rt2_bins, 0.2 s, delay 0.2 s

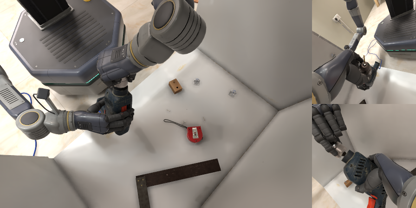R 508 -73 334, -4 87 -49, 96 17 23, 80, tips 14 -1 124, 20 94 125, 4 94 125, -13 94 121, -29 96 107. L 488 -29 437, -8 -11 -99, 73 67 -13, 23, tips 16 -19 124, 16 -69 125, 7 -45 63, -10 -43 56, -22 -42 51. Camera 718 -102 828, -25 22 -94, 70 72 -2

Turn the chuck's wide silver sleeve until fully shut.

0 128 127 128 126 132 136 83 128 128 128 128 128 128 128 128 128 128 128 128 128 128 128 128 128 128 137 115 106 234 128 128 128 128 128 128 128 128 128 128 128 128 128 128 128
